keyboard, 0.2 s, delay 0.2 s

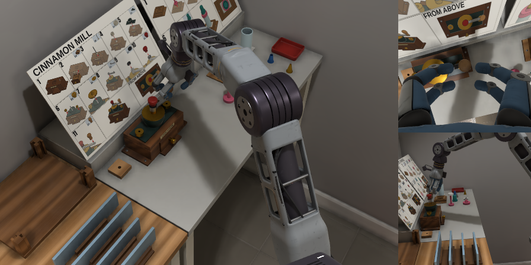R -74 1037 1082, -21 95 22, 74 0 67, 35, tips 18 -26 131, 18 26 130, -18 26 130, -18 -26 130. Camera 1194, 0 75 66, 100 -1 0

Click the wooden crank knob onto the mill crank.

> f11 x1
